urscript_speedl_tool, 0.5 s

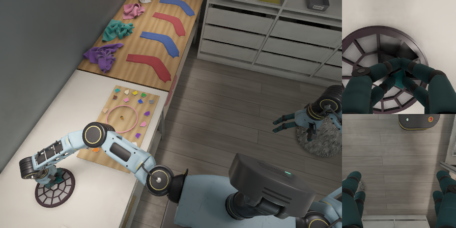R 505 700 338, 0 100 0, -96 0 28, 112, tips 19 -66 131, 19 66 131, -19 66 131, -19 -66 131. L -543 977 209, -10 99 5, 41 0 91, 0, tips 19 6 127, 19 -3 127, -19 -13 130, -19 13 131. Base. Camera 1791, 2 86 50, 100 -2 0

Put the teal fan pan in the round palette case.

speedl(in_tool([0.000, 0.000, 0.000, 0.00, 0.00, 0.00]), a=5) # right
rq_move(0) # right
set_thumb([0.000, 0.000, 0.000]) # right
set_index([0.000, 0.000, 0.000]) # right
set_middle([0.000, 0.000, 0.000]) # right
set_ring([0.000, 0.000, 0.000]) # right
speedl(in_tool([0.000, 0.002, 0.000, 0.00, 0.00, 0.00]), a=5) # left
rq_move(177) # left
set_thumb([0.000, 0.077, 0.030]) # left
set_index([0.000, -0.102, 0.054]) # left
set_middle([0.000, -0.106, 0.058]) # left
set_ring([0.000, 0.107, 0.059]) # left
set_base([0.000, 0.000, 0.000])
